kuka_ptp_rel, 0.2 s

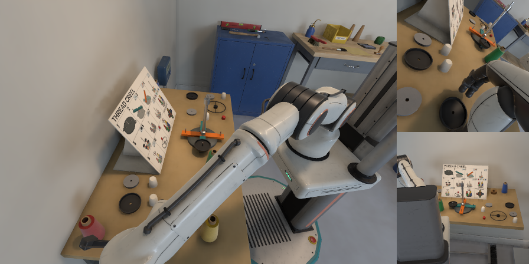R joints -29 63 52 -60 119 109, 652 225 46, 0 0 -100, -44 -90 0, 86, tips 21 13 177, 33 120 178, 9 119 178, -14 57 94, -30 55 84. Torso joints 508. Base. Camera 634 458 666, -18 -72 -66, -98 18 8

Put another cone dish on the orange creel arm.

PTP_REL {A1 -0.10, A2 0.87, A3 0.47, A4 0.93, A5 -1.98, A6 1.20}
GRIP(86.2)
